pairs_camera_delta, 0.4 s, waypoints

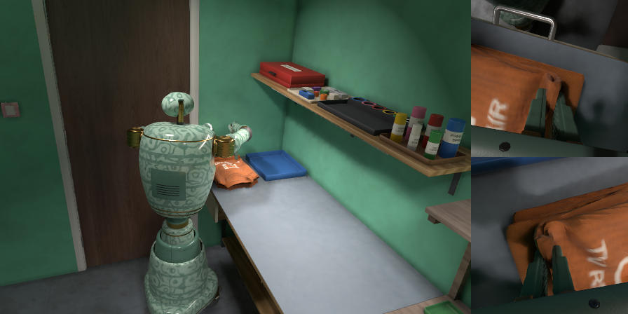R 3 4 2485, 4 97 22, 36 19 -91, 8. L -180 23 2423, 3 98 21, -36 -19 91, 10. Base. Camera 1107, 5 -91 -42

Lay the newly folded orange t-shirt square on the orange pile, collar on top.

R: position x=-1 y=+0 z=+1 rotation rx=+1.1 ry=-0.7 rz=+0.4 grip=+34 | L: position x=-1 y=-1 z=+2 rotation rx=+1.2 ry=-0.3 rz=+0.6 grip=+33 | base forward=+0 left=+0 turn_left=+0.0
